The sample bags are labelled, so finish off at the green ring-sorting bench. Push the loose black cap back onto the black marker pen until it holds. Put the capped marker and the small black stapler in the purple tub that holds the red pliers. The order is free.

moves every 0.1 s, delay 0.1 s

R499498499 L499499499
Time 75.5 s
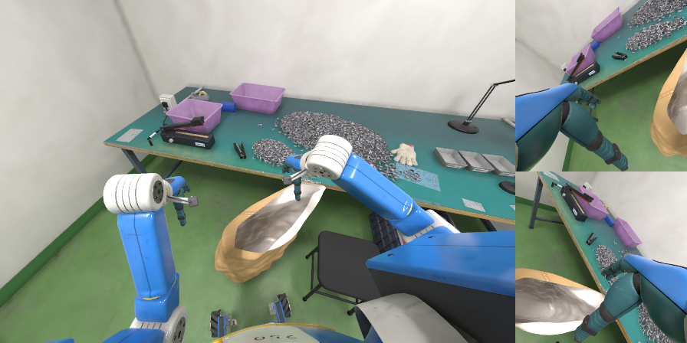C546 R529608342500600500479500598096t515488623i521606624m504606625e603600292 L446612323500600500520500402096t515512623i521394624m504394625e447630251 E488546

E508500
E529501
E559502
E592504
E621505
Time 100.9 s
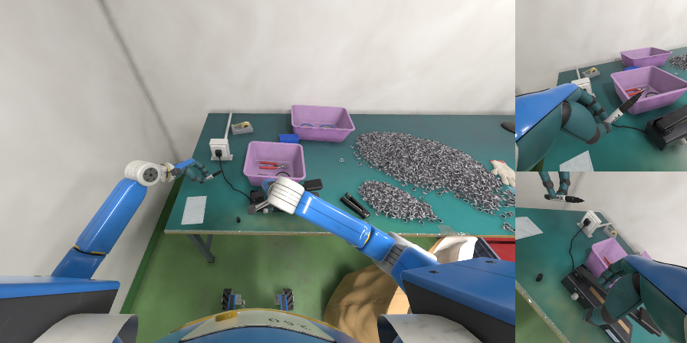C549 R509639332501600500485500599051t515514625i521579626m504580626e587615278 L449634357557582500500500400006t517462622i521441624m505441624e396613255 E500549

R461534499500496500500t500503500m500495500e472508503
R463537501501496500500t500503499i500496499m500498499e472508501
R466540504501496501500t501513498i500491498m500495499
R470541507500496501500t500502500i500500499m500499500
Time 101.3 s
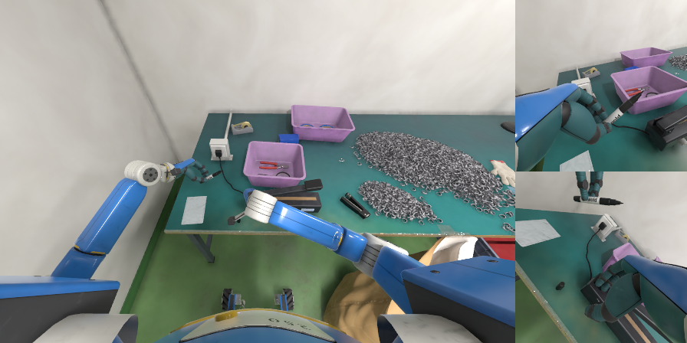C549 R493653332501600500479501598039t515519625i521572626m504573626e576618280 L449634357557582500500500400006t517462622i521441624m505441624e396613255 E500549

R475540508500497501500t500505500i500498500m500497500
R479536508t499496501i500504501m500501500
R484529506501498501500
R488520504
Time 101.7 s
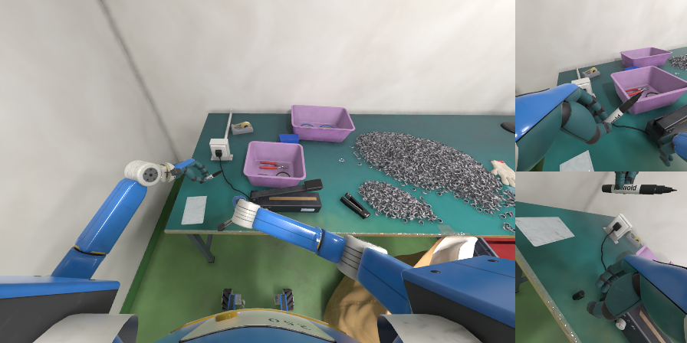C549 R482669335501600500475501597031t515525624i521570625m504571625e566620279 L449634357557582500500500400006t517462622i521441624m505441624e396613255 E500549

R494510502t500498500
Ri500501500
hold
hold
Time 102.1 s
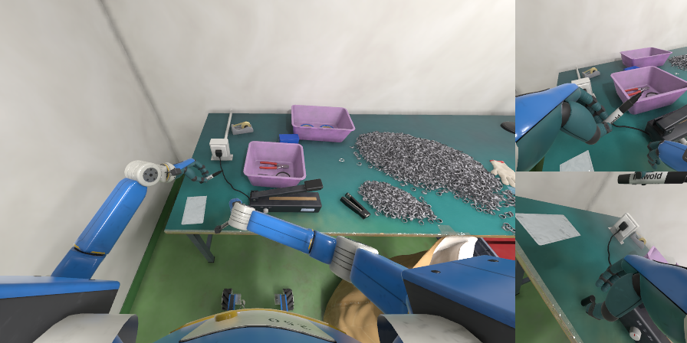C549 R479675337500600500474500596035t515522624i521572625m504572625e563621279 L449634357557582500500500400006t517462622i521441624m505441624e396613255 E500549

hold
Lt503469484m500512494
R501498499
R502497499
hold
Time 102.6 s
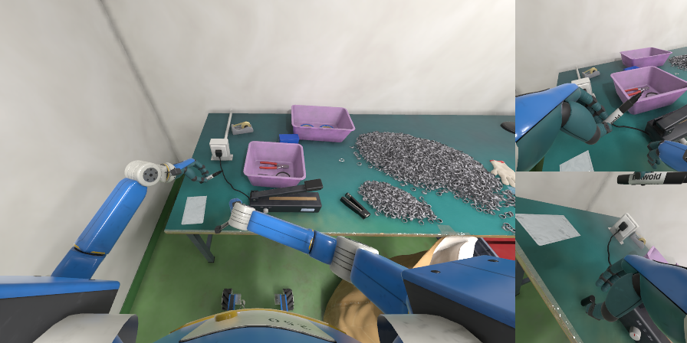C549 R479675337500600500474500596036t515522624i521572625m504572625e563621279 L449634357557582500500500400006t516462622i521442624m504441624e396613255 E500549

hold
hold
R501500499i500499500
R501502499t500501500
R501505499t500505499i500497500m500499500
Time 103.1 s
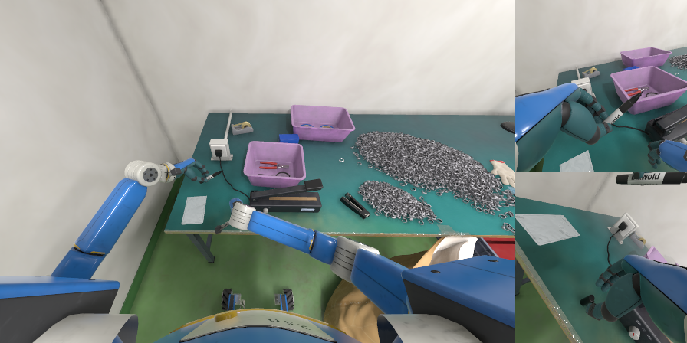C549 R479675337500600500474500597036t515522624i521572625m504572625e563621279 L449634357557582500500500400006t516462622i521442624m504441624e396613255 E500549

R501508499t500504500i500497500m500496500
R501510499i500498500m500499500e499499501
R501510498t500502500i500497500m500496500
R501510499t500502500m500499500
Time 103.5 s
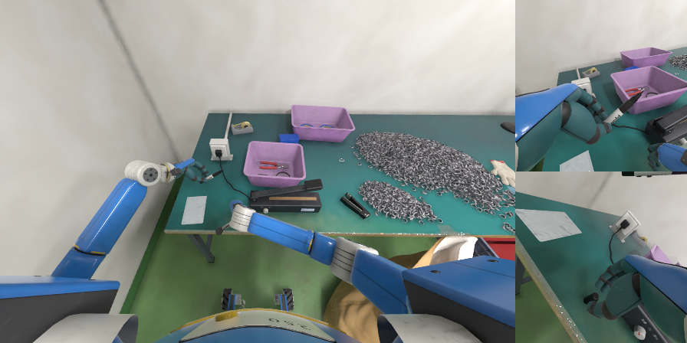C549 R479679337500600500474500597029t515525624i521569625m504570625e563621279 L449634357557582500500500400006t516462622i521442624m504441624e396613255 E500549

R501509499m500497500
R501507499t500503500i500498500m499500500
R501504499t500499500i501500500
R501502499t500503500i500497500m500499500
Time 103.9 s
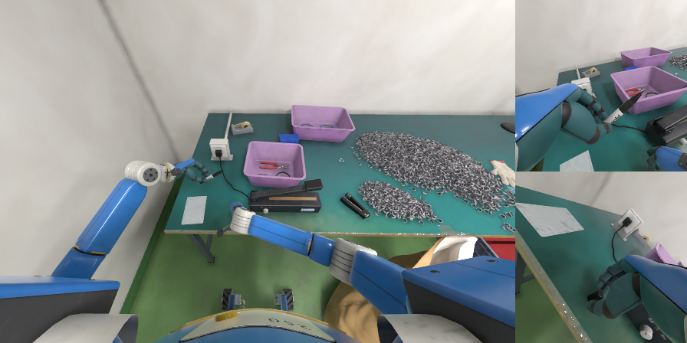C549 R479683337500600500474500596024t515528624i521566625m504568625e562622278 L449635357557582500500500400006t516462622i521442624m504441624e396613255 E500549

Rt500499500i499500500
Ri499500500
Rt500504500i500495500m500495500
Ri501495500
Ri500495500m500495500
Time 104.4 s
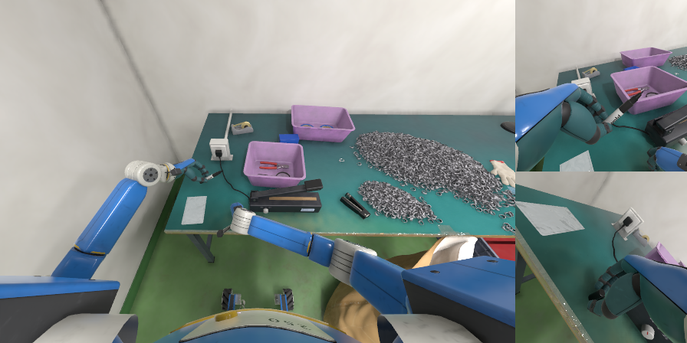C549 R479683337500600500474500596023t515528624i521565625m504566625e562622278 L449635357557582500500500400006t516462622i521442624m504441624e396613255 E500549

Rt500504500i500495500m500495500
Rt500504500i500495500m500495500
Rt500504500i500495500m500495500
Rt499500500i500497500m500499500
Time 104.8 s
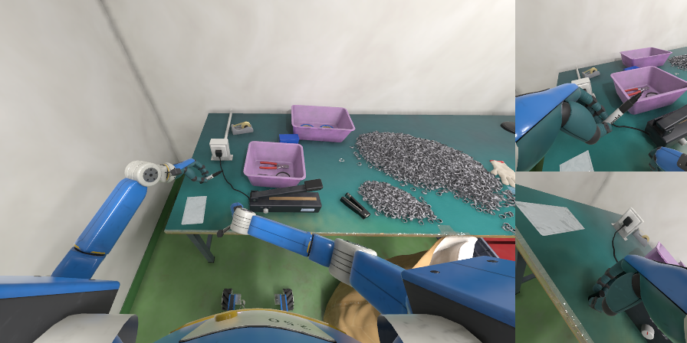C549 R479683337500600500474500596011t515533624i521558626m504559625e562622278 L449635357557582500500500400006t516462622i521442624m504441624e396613255 E500549

Rt500504498i500497498m500499499
Rt501509497i500495498m500498499
Rt501511497m500498499
Rm500497499
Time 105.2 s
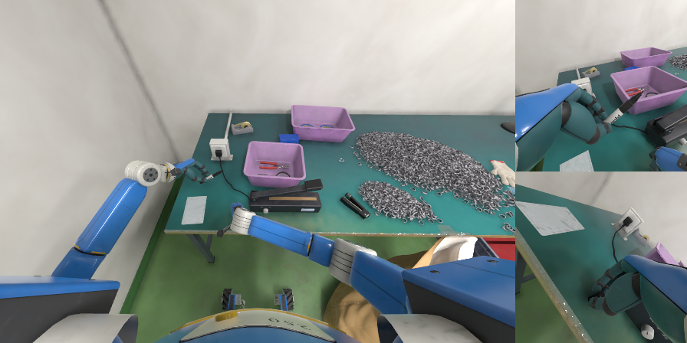C549 R479683337500600500474500596009t515534624i521556625m504559625e562622278 L449635357557582500500500400006t516462622i521442624m504441624e396613255 E500549

Rt501508498i499494498
hold
hold
Rt501514495i499490496m501494497
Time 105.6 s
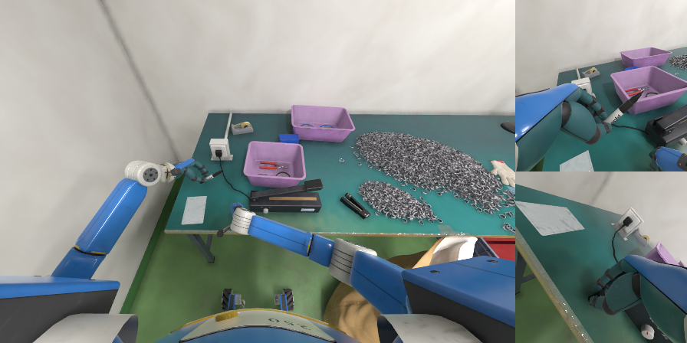C549 R479683337500600500474500596008t515535624i521557626m504559625e562622278 L449635357557582500500500400006t516462622i521442624m504441624e396613255 E500549

Rt502521492i499485494m501492496 Lt502469483
R501497499t502522491
R501495499m500491496
R501493499
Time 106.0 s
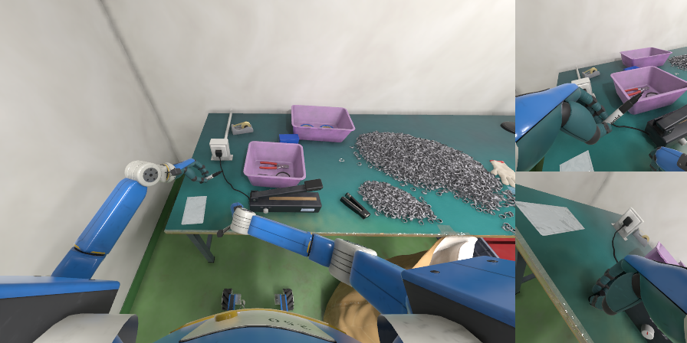C549 R479683336500600500474500596006t515536624i522555625m504558625e562622278 L449635357557582500500500400006t516462622i521442624m504441624e396613255 E500549

R501491499
R501487499
R501486499
R500489500
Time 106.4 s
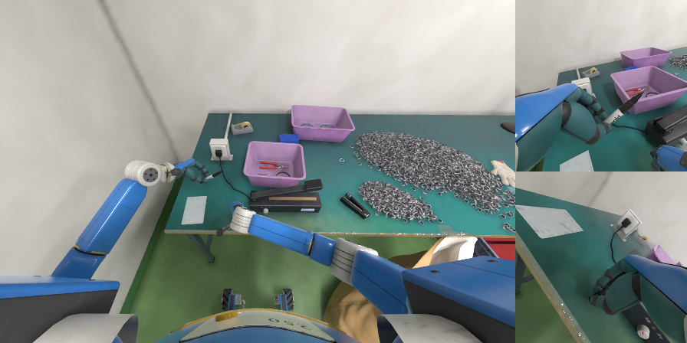C549 R479680336500600500474500597004t516537623i522554625m503559625e563621278 L449635357557582500500500400006t516462622i521442624m504441624e396613255 E500549

Rt501513496i499493497m501492496
Rt501512496i499494497
hold
Rt500514495
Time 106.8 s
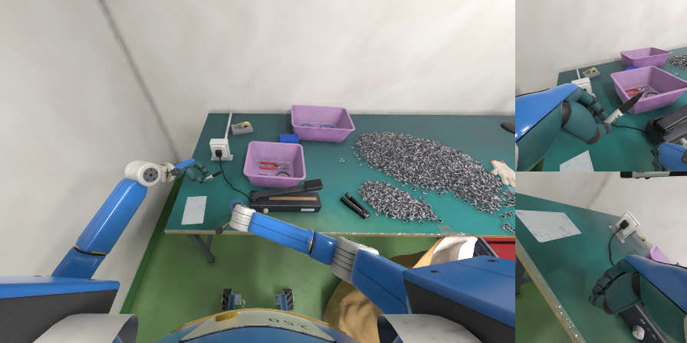C549 R479678337500600500474500597004t516537624i521553624m503559625e563621279 L449635357557582500500500400006t516462622i521442624m504441624e396613255 E500549

R502496499500499501500
R503491499500498503500
R506485500500496505500 L502497500
R508480500501495507500 L503496500
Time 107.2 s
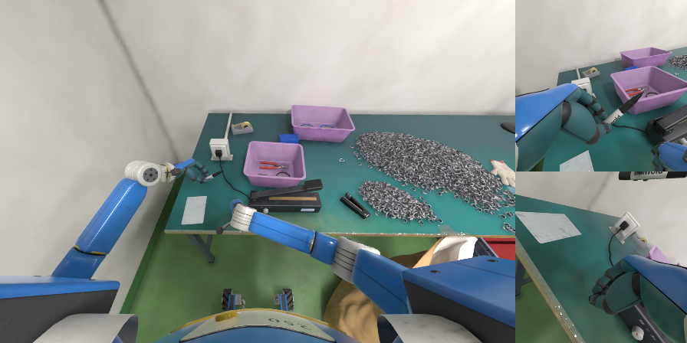C549 R479676337499600500473499596004t516537623i521554624m503559625e564621279 L449635357557582500500500400006t516462622i521442624m504441624e396613255 E500549

R510475501501494509500 L503495500
R511473501501493511500e530492503 L503495500
R512470502501492512500 L502495500
R512469502502491512500i499493497m501491496 L502496500
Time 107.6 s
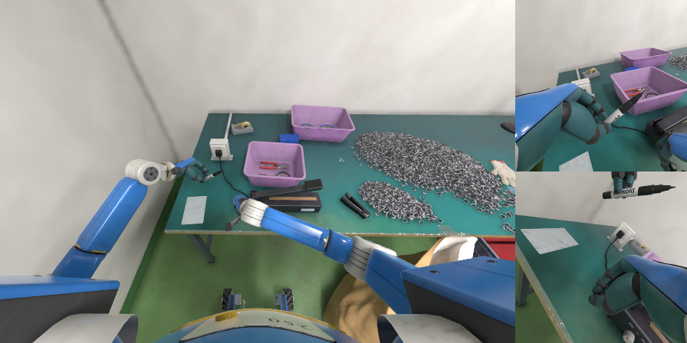C549 R482668337487599501465495594004t516537623i521554624m503559625e574619279 L450633357557582500500500400006t516462622i521442624m504441624e396613256 E500549

R511469502502491512500 L502496500
R510470502502492511500t499513496i499494498 L503495500
R509469504502492511500t500515494i499492497 L503495500
R508469507503493512500t499513495i499494498 L503496500
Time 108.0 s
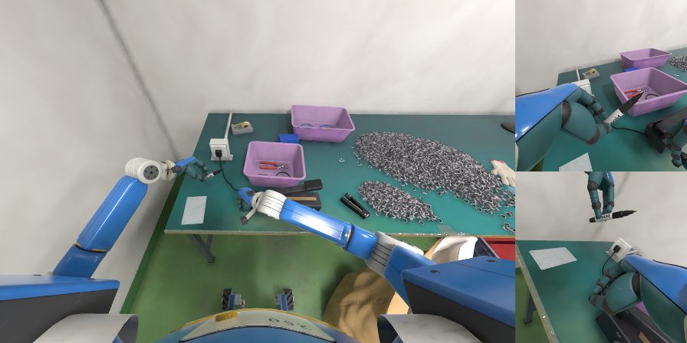C549 R485656338472596501456486589004t516537624i521554624m503558625e586615279 L450632358557582500500500400006t516462622i521442624m504441624e396613257 E500549

R507468510504493512500t499514495i499493497 L502496500
R506469510505493512500t499513496i499493498 L502495500
R506468511505493512500 L502495500
R506470510505493512500 L502495499
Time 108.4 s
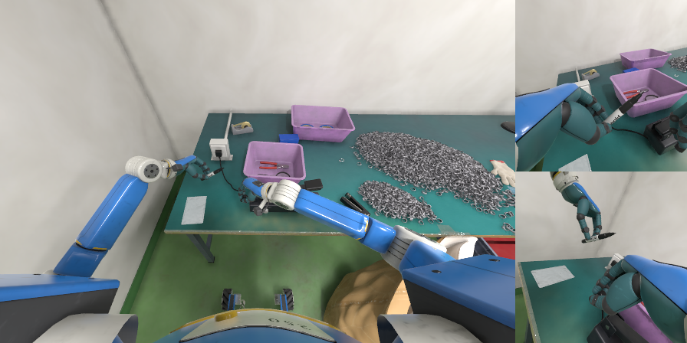C549 R487644342457590502451474583004t516537624i521554624m503558625e594609281 L451631358557582500500499400006t516462622i521442624m504441624e396613258 E500549

R506469511504493512500 L503495499
R506469510504493512500 L502495500
R506469510505493511500 L502496501
R505469510505492511500 L502496500
